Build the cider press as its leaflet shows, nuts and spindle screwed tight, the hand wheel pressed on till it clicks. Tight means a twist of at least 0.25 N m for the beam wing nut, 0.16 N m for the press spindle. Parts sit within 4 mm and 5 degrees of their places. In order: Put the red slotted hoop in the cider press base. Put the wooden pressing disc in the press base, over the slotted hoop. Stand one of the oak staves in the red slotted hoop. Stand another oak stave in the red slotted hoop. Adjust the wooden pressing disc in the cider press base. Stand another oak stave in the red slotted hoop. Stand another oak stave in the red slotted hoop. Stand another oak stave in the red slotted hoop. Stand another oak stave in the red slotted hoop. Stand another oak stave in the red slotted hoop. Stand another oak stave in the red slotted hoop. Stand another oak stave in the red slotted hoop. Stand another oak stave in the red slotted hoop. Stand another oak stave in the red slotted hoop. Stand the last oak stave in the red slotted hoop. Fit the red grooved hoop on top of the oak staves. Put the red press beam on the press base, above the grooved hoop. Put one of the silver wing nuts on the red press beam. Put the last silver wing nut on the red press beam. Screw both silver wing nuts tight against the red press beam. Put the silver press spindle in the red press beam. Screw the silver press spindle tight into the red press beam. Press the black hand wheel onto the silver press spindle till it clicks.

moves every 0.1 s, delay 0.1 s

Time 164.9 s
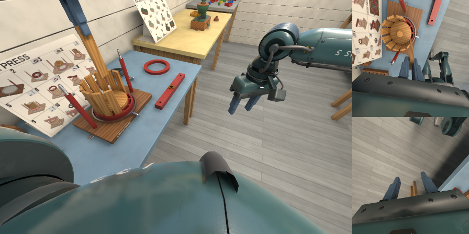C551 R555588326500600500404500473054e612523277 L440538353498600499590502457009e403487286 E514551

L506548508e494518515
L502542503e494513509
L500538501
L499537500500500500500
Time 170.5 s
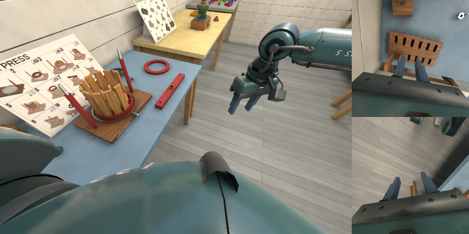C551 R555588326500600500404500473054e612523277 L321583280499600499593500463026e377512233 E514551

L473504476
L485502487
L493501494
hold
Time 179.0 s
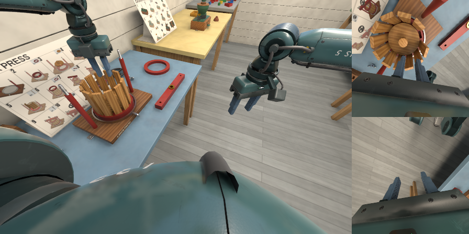C551 R555588326500600500404500473054e612523277 L430574360499600500600501504026e393505295 E514551

L443501474499505501500
L448502475499505501500
L454502477500505501500
L461502480500504501500
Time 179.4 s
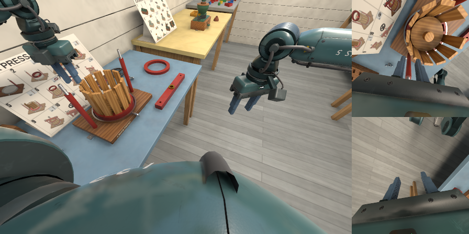C551 R555588326500600500404500473054e612523277 L406574348499600500600501497026e377522279 E514551

Re500499500 L469503484499503501500e495569494
L474503485499503501500e501547496
L474503484e499522489
L474502484499501501500e496506483
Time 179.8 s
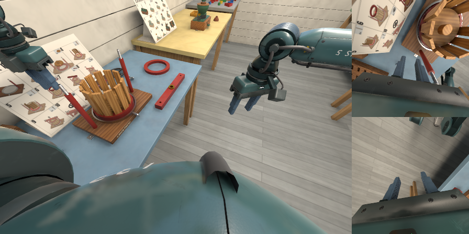C551 R555588326500600500404500473054e612523277 L392575341500600500600500492026e373550274 E514551

L474502484499502501500e495500480
L473502482500503501500e495499478
L473502481e496501478
L472502481499502501500e497501480
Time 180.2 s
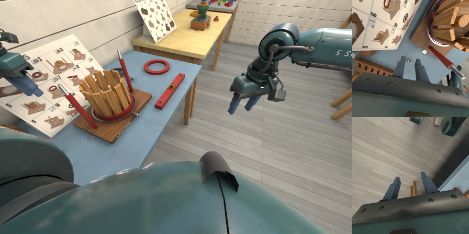C551 R555588326500600500404500473054e612523277 L381576334499600500599501489026e371552266 E514551

L465503475499503500500e498504476
L455505467500504500500e498504467
L450506462500505500500e499503466
L449506461500505501500e501505470
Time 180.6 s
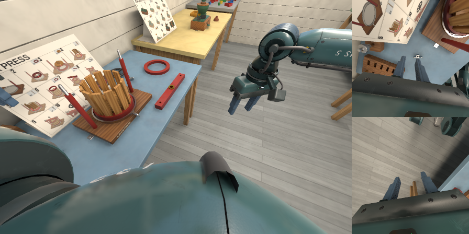C551 R555588326500600500404500473054e612523277 L365577322500600500599500484026e370553254 E514551

L449506462500505501500e502504475
L449506462500505501500e503505479
L449506462500505501500e503506485
L449507462500505500500e502503490
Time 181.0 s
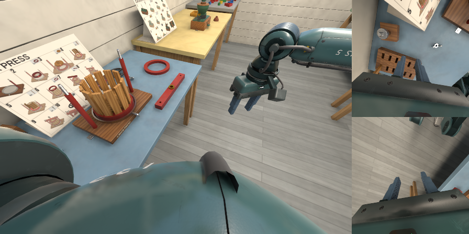C551 R555588326500600500404500473054e612523277 L343580306499600499597501477026e371555243 E514551

L449507462499505500500e502504497
L449507462499505501500e500503505
L450506463500505501500e499501511
L450506463500504501500e497494517
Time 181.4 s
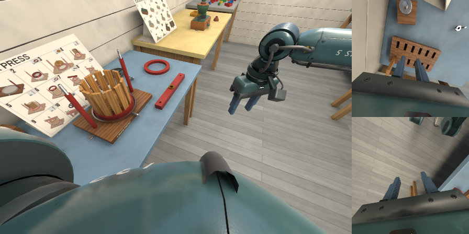C551 R555588326500600500404500473054e612523277 L321582288500600499595500469026e372556241 E514551

L459506471499503501500e497489518
L471504480499503501500e498487515
L484502489
L493501496
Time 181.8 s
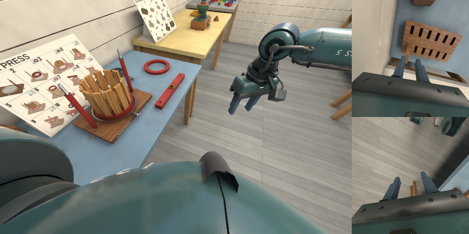C551 R555588326500600500404500473054e612523277 L304584275501600499593499464026e370552248 E514551

hold
hold
hold
hold
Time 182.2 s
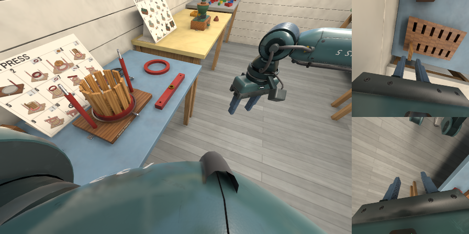C551 R555588326500600500404500473054e612523277 L302584274500600499593500464026e370551249 E514551

hold
L501511502
L501521503
L501523502
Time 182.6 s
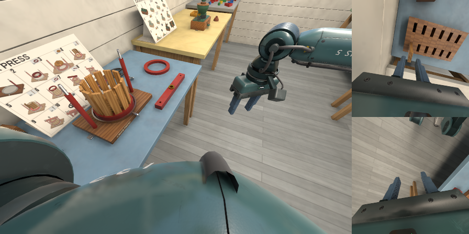C551 R555588326500600500404500473054e611523277 L302588274499600499593500464026e370552248 E514551

L501519502
L500511500
L500503500
hold
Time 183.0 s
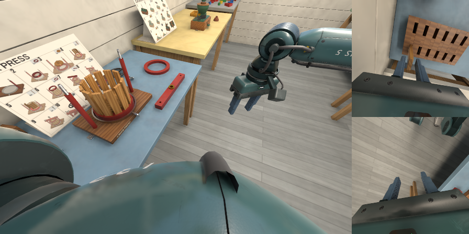C551 R555588326500600500404500473054e612523277 L302594275499600499593500464026e371555247 E514551

L500500500500501500474
L500500500
L500500500500500500500
hold
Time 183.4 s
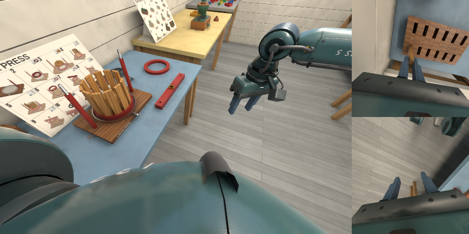C551 R555588326500600500404500473054e612523277 L303594275499600499593500463010e371556247 E514551

hold
hold
L500482500
L502466502500501500500
L513467512502506503500
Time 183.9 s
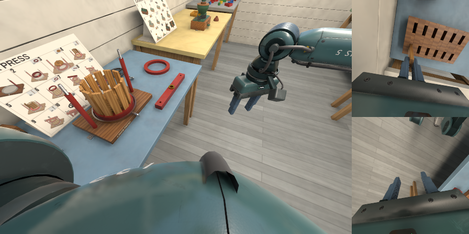C551 R555588326500600500404500473054e612523277 L303589275499600499593500463009e371554247 E514551

L524478520503512506500
L531483524505515507500e507525484
L539482531507518507500e507523488
L547481538508521508500e507519487
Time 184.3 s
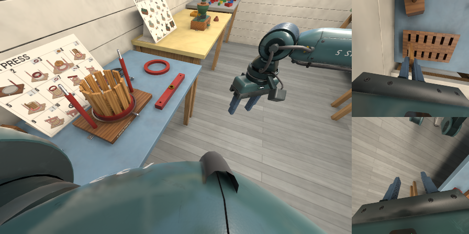C551 R555588326500600500404500473054e612523277 L313579284490599506584511448009e372559242 E514551

L551480541509523508500
L553479541510523507500
L553479541509524504500
L554480540506524501500e497495510
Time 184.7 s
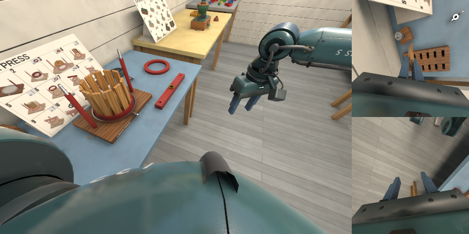C551 R555588326500600500404500473054e612523277 L335570301482596523560529426009e374565239 E514551

L554480539503524499500e494487515
L554480539501523499500e493483521
L554480539500523499500e493481526
L554480538500523500500
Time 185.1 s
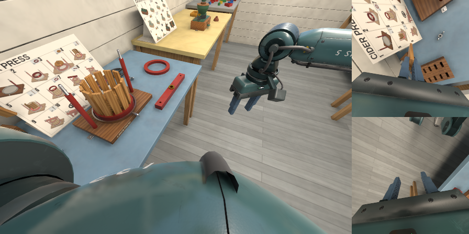C551 R555588326500600500404500473054e612523277 L358562318492595531531532410009e372562245 E514551

L554479538500524500500
L553479538500524500500
L553479538500523501500
L553480537499522503500
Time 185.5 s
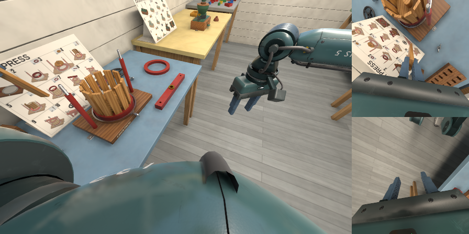C551 R555588326500600500404500473054e612523277 L381553334502595531498531405009e370551259 E514551

L553480536496523504500
L552480536494523505500
L552480536494523505500
L551481535494522505500e528449541
